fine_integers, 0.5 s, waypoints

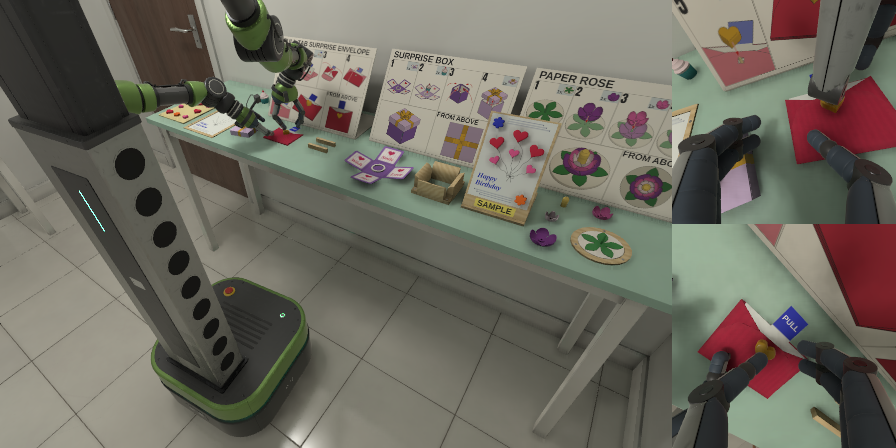R 554 -3 839, 3 -4 -100, 68 -73 5, 33, tips 0 -27 147, 12 23 146, -12 23 147. L 510 83 832, 74 -1 -68, -32 -89 -33, 50, tips 0 34 145, 12 -33 147, -12 -33 146. Base. Camera -461 -794 1446, 64 40 -65, 48 -87 -7
55447,-335,83942,28802,11274,147,3259,0,-2685,14693,1152,2273,14639,-1152,2296,14670,50998,8291,83192,-26483,6473,-11655,5029,0,3424,14523,1151,-3324,14688,-1152,-3306,14644,0,0,0

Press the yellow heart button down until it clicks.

55207,-1023,86284,29361,10446,574,4808,0,-3636,14564,1151,3573,14639,-1151,3596,14670,51171,8894,85151,-27083,6133,-11332,6151,0,4160,14534,1152,-3824,14587,-1152,-3806,14644,0,13,1
